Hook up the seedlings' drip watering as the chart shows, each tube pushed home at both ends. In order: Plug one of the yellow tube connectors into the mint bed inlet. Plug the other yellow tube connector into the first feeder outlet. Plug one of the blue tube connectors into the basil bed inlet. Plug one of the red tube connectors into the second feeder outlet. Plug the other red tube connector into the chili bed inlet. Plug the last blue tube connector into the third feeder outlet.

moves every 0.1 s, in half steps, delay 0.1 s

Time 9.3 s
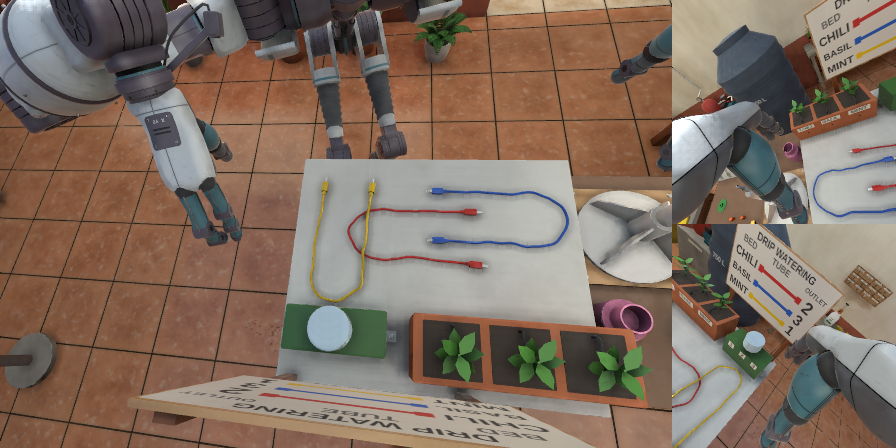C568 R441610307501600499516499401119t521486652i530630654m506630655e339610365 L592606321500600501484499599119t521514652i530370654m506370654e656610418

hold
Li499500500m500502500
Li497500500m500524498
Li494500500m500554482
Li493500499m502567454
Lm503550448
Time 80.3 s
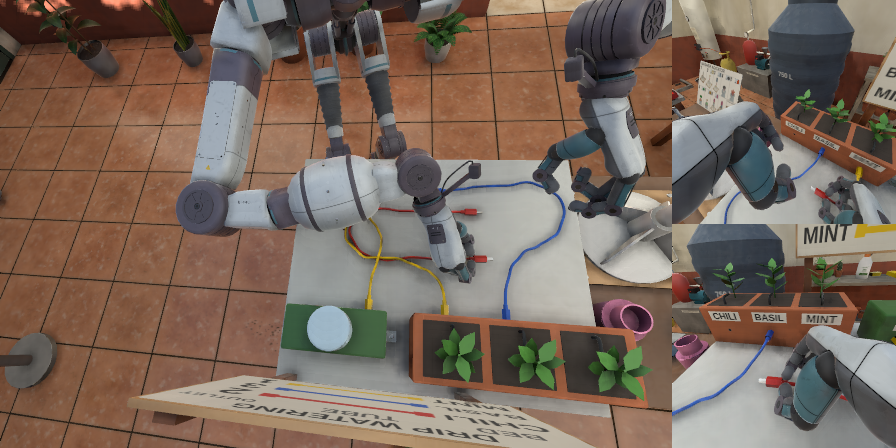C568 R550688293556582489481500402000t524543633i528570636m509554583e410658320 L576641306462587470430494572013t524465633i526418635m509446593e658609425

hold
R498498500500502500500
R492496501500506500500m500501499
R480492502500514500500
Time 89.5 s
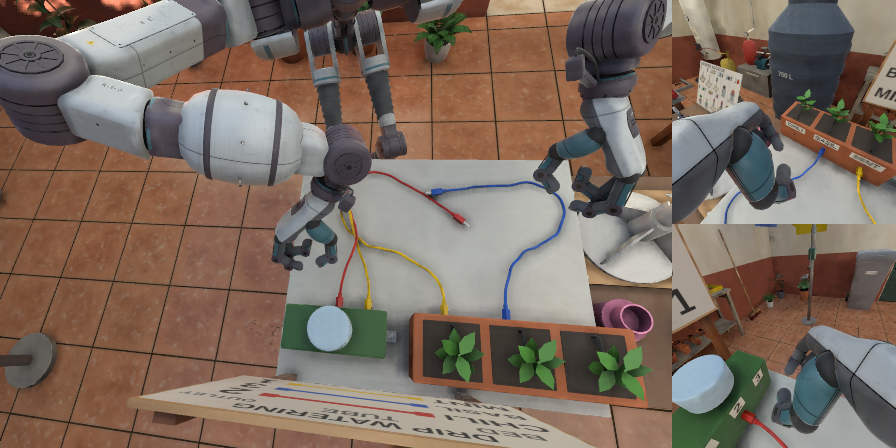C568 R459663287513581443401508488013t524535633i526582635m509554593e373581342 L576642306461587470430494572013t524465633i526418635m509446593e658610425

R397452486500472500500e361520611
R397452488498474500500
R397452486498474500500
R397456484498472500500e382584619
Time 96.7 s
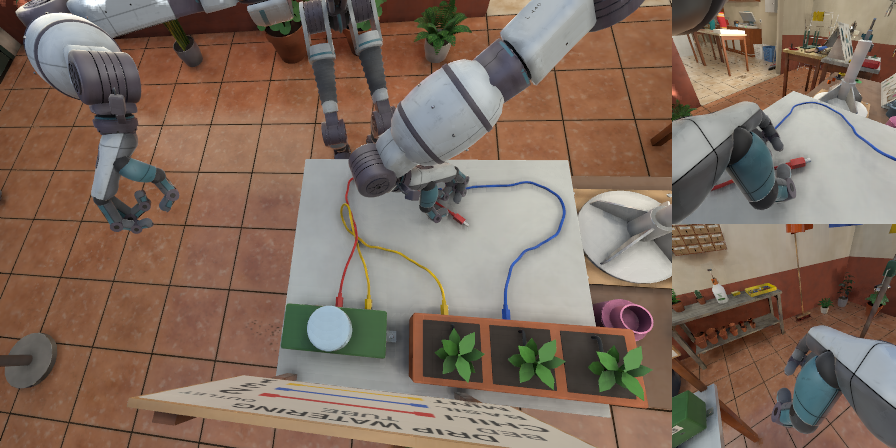C568 R395636308541581458422507438013t524535633i526582635m509554593e317621429 L545693326540582460429500429013t524465633i526418635m509446593e584594374

L507528491
L502522496
L500516498
L502510500
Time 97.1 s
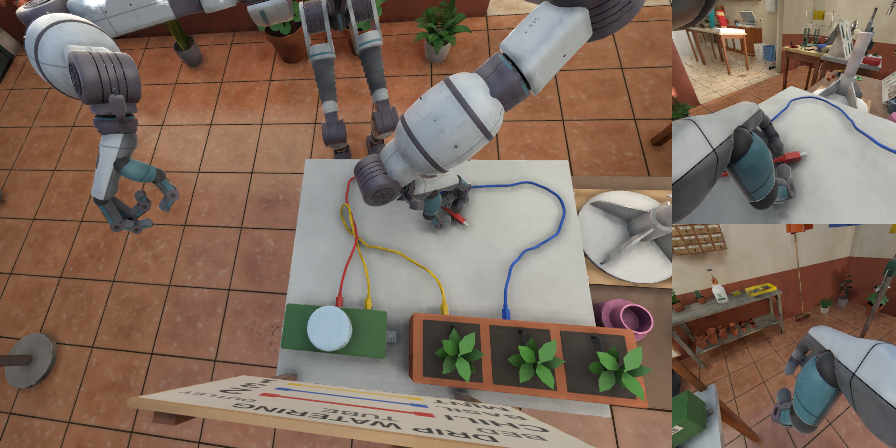C568 R395636308541581458422507438013t524535633i526582635m509554593e317621429 L546698324540582460429500429013t524465633i526418635m509446593e584597373

hold
Lt500500501
hold
hold
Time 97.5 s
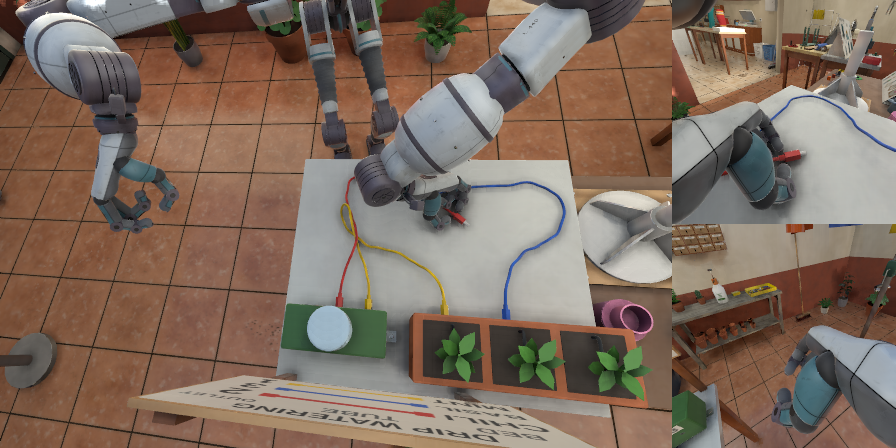C568 R395636308541581458422507438013t524535633i526582635m509554593e317621429 L546699324540582459429500429013t524465633i526419635m509446593e584598373

Lt500498500i500503500
Lt500496500i501505500
hold
Li501505500
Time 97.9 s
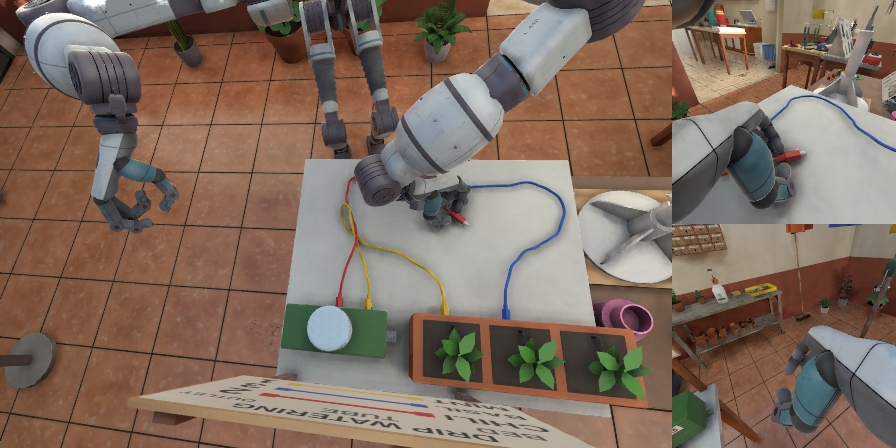C568 R395636308541581458422507438013t524535633i526582635m509554593e317621429 L546699324540582459429500429009t525463633i526422635m509446593e584598373

Lt499498500i500505500
Li500505500
Lt499497500i500505500
Lt499497500i500505500
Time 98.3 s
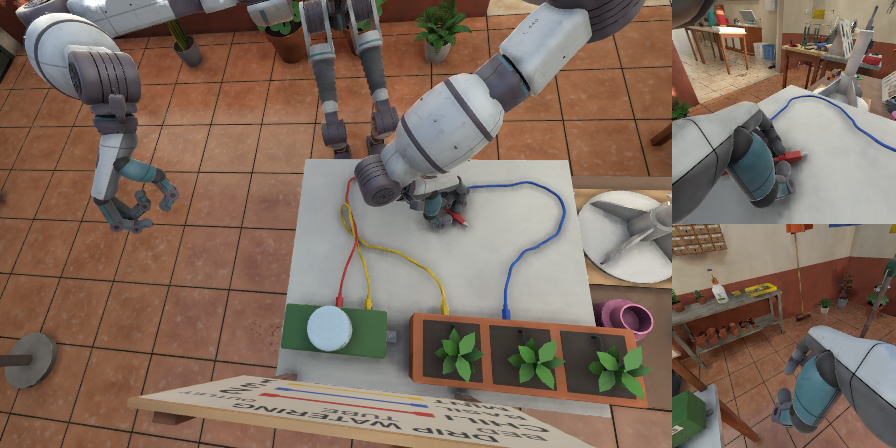C568 R395636308541581458422507438013t524535633i526582635m509554593e317621429 L546699324540582459429499429004t525461633i527427635m509446593e584598373

Lt500496500i501505500
Lt499500500i500500501
Lt500497499i501503499m500500499
Lt500492497i501507496m500500496
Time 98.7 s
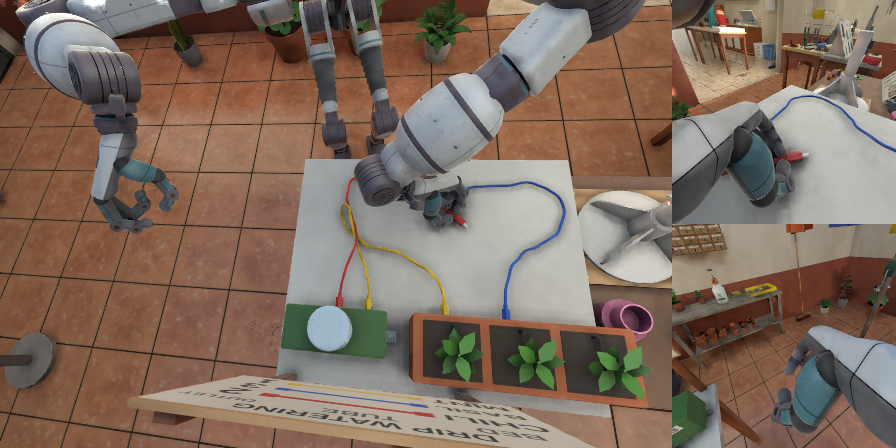C568 R395636308541581458422507438013t524535633i526582635m509554593e317621429 L546699324540582459429500429000t525459633i527431636m509446593e584598373

Lt501489496i502510495
Lm500500496
Lm500500496
Lm500500496
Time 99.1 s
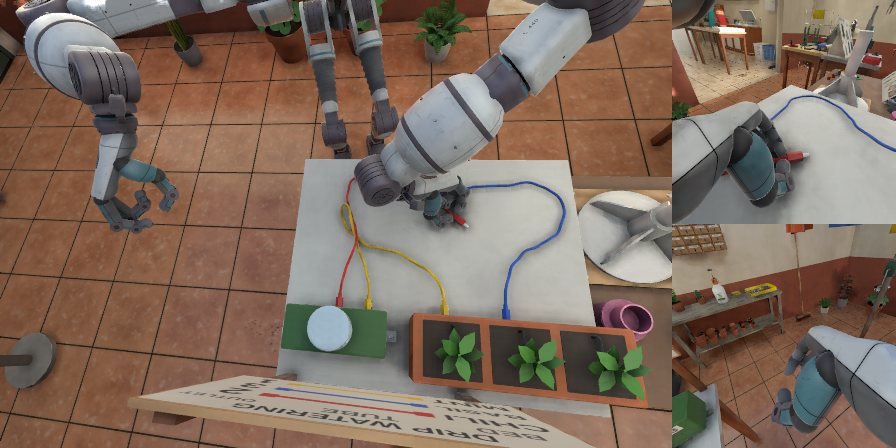C568 R395636308541581458422507438013t524535633i526582635m509554593e317621429 L546699324540582459429500429000t525458633i528431636m509445588e584598373

Li501510494m500500496
Lm500500496
hold
Lm500500496
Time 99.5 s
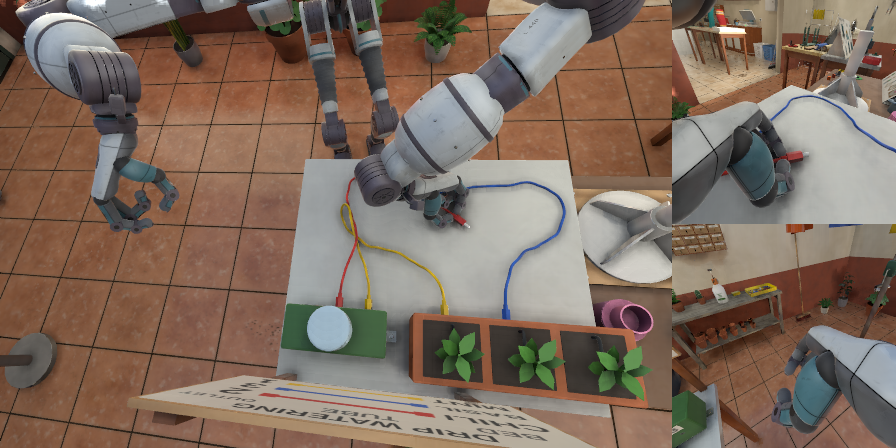C568 R395636308541581458422507438013t524535633i526582635m509554593e317621429 L546699324540582459429500429000t525458633i527431636m509445583e584598373

hold
hold
Lm500499498
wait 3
L500500500
L500492500
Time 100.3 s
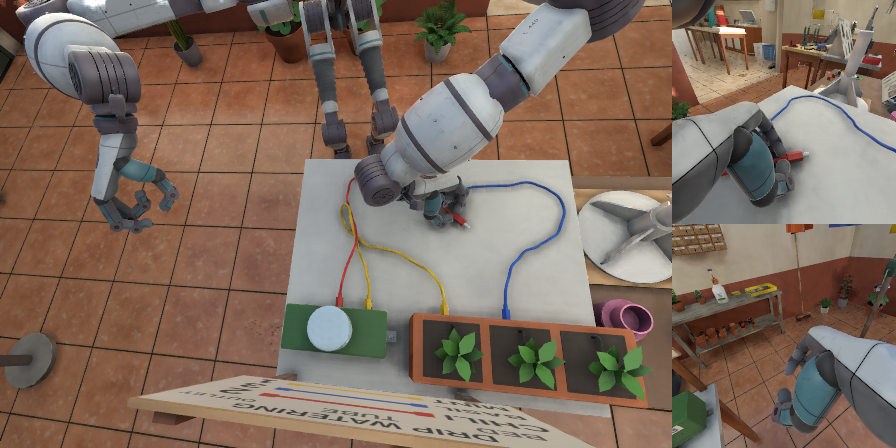C568 R395636308541581458422507438013t524535633i526582635m509554593e317621429 L546699324540582459429500429000t525458633i527431636m509444578e584598373

L500480500t500491496i502509495
L500466500t500494498i501506497
L500464500t500495498i501505497
L500472500
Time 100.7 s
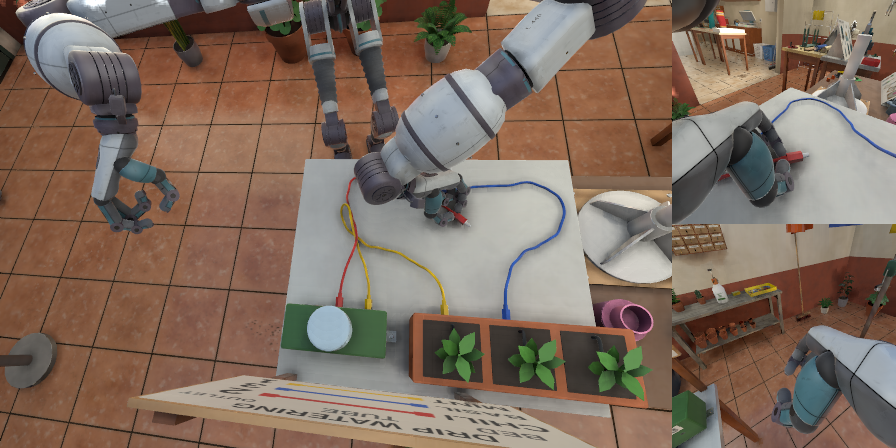C568 R395636308541581458422507438013t524535633i526582635m509554593e317621429 L546695324540582459429500429000t524458633i527431636m509444578e585596373

L500484500
hold
hold
hold
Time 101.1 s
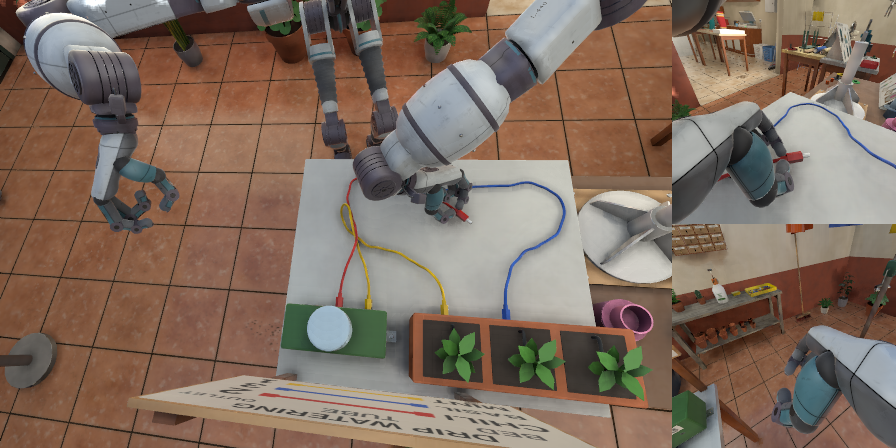C568 R395636308541581458422507438013t524535633i526582635m509554593e317621429 L546691324540582459429500429000t524458634i527431636m509444578e585594374

L511494493500504500500
L522486482500508500500e511482511
L539472468502518502500
L555462453502526504500
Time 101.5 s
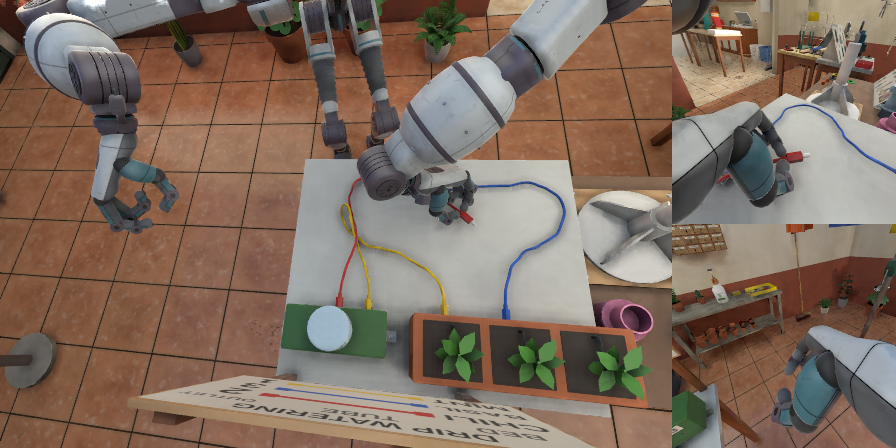C568 R395636308541581458422507438013t524535633i526582635m509554593e317621429 L549689321539582458427500432000t524458634i527431636m509444578e586592375

L572464441501534506500
L581476434501538506500t500494497i501506497
L585490430504540504500t501493496i502507496e576506548
L585498428504540504500t501491496i502508496e584530548
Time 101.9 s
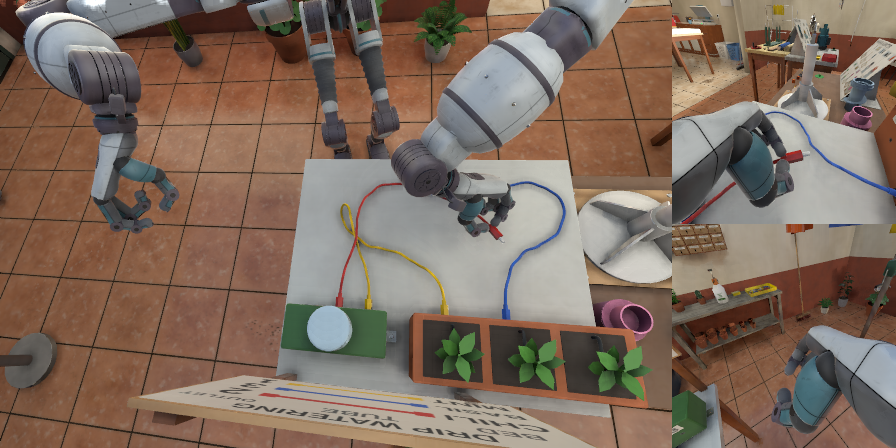C568 R395636308541581458422507438013t524535633i526582635m509554593e317621429 L563684309524585453413498451000t524458634i527431636m509444578e598587384

L586502426502540504500t501491495i502509495e590554549
L587504428502540504500t501490495i501510495e580544550
L587504428502540504500e572544549
L583502428502540504500e562546544
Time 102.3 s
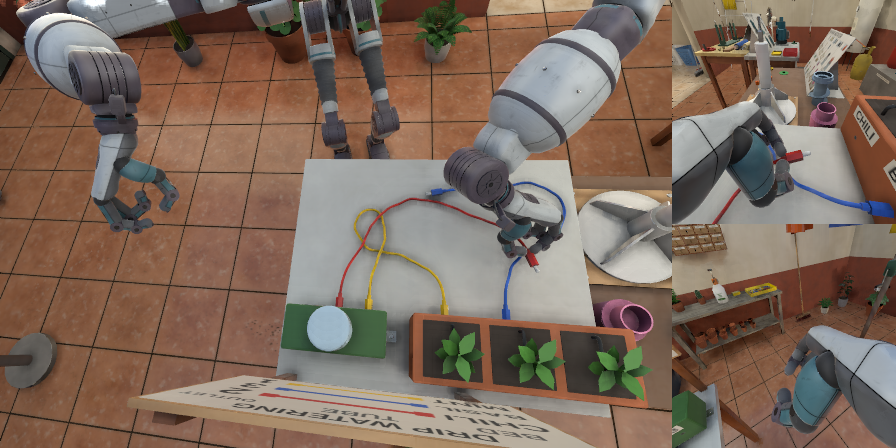C568 R395636308541581458422507438013t524535633i526582635m509554593e317621429 L580684294508587452403496477000t524458633i527431636m509444578e614595393

L573506429502538504500
L561512430502532502500
L536516439500524502500
L513520451498514502500
